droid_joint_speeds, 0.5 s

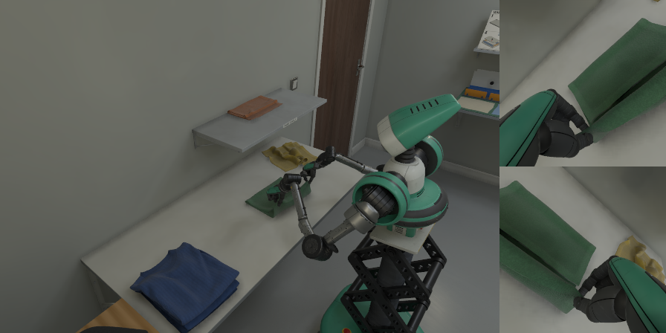R joints 34 23 -34 112 14 -94 39, 509 -109 91, -4 -1 -100, 100 -1 -4, 0, tips 16 45 124, 15 62 124, 7 45 63, -10 43 56, -22 42 51. L joints 35 31 -30 110 27 -85 29, 528 151 93, -4 0 -100, -99 14 4, 0, tips 16 -41 125, 16 -58 126, 7 -45 63, -10 -43 56, -22 -42 51. Torso joints 261. Base. Camera -269 1285 1170, 55 -64 -53, -77 -64 -2

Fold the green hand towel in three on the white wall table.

[0.24, -0.11, 0.04, -0.28, 0.09, -0.03, -0.12, 1.00, 0.000, 0.000, 0.000, 0.000, 0.000, 0.000, 0.000, 0.000, 0.000, 0.000, 0.000, 0.000, 0.000, 0.000, 0.000, 0.27, -0.14, -0.03, -0.31, 0.06, -0.07, -0.11, 1.00, 0.000, 0.000, 0.000, 0.000, 0.000, 0.000, 0.000, 0.000, 0.000, 0.000, 0.000, 0.000, 0.000, 0.000, 0.000, 0.000, 0.000, 0.000, 0.000]
